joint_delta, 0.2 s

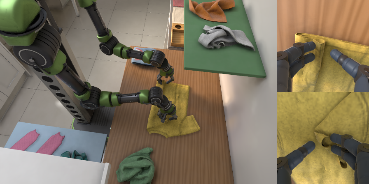R joints -6 8 96 -15 -61 -158, 598 -193 828, 9 0 -100, -97 23 -9, 27, tips 0 -22 145, 12 21 147, -12 21 147. L joints -20 10 95 -15 -67 -157, 567 69 829, 0 0 -100, 100 2 0, 26, tips 0 22 145, 12 -21 146, -12 -21 146. Torso joints 626. Base. Camera 479 -593 1766, -7 51 -86, 99 14 0

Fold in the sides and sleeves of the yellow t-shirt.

R506526467503509496499t500500500i500500500m500500500 L500501495493523506501t500500500i500501500m500500500 B500500500
